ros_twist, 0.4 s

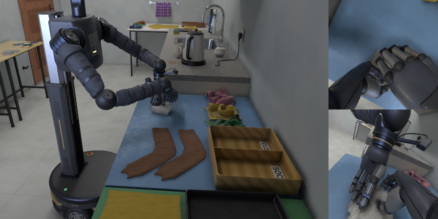R 514 15 41, -13 25 -96, 30 93 20, 37, tips 15 21 124, 21 73 125, 4 73 125, -13 72 122, -28 74 109. L 464 -12 42, -16 -83 -53, -18 -50 85, 6, tips 15 -37 125, 21 -57 126, 4 -57 125, -13 -58 121, -28 -60 109. Base. Camera 697 -1381 670, -12 89 -43, 99 15 2

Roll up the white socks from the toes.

right_twist: {linear: {x: 0.015, y: -0.016, z: 0.074}, angular: {x: 0.03, y: -0.05, z: 0.01}}
right_gripper: {position: 0.062}
right_thumb: {thumb_x: 0.000, thumb_y: -0.027, thumb_z: 0.000}
right_index: {index_x: 0.000, index_y: 0.026, index_z: 0.000}
right_middle: {middle_x: 0.000, middle_y: 0.028, middle_z: 0.000}
right_ring: {ring_x: 0.000, ring_y: 0.028, ring_z: 0.000}
right_little: {little_x: 0.000, little_y: 0.027, little_z: 0.000}
left_twist: {linear: {x: 0.000, y: 0.000, z: 0.000}, angular: {x: 0.00, y: 0.00, z: 0.00}}
left_gripper: {position: 0.007}
left_thumb: {thumb_x: 0.000, thumb_y: 0.000, thumb_z: 0.000}
left_index: {index_x: -0.003, index_y: 0.000, index_z: -0.001}
left_middle: {middle_x: 0.003, middle_y: 0.002, middle_z: 0.000}
left_ring: {ring_x: 0.000, ring_y: 0.000, ring_z: 0.000}
left_little: {little_x: 0.000, little_y: 0.000, little_z: 0.000}
cmd_vel: {linear: {x: 0.000, y: 0.000}, angular: {z: 0.000}}
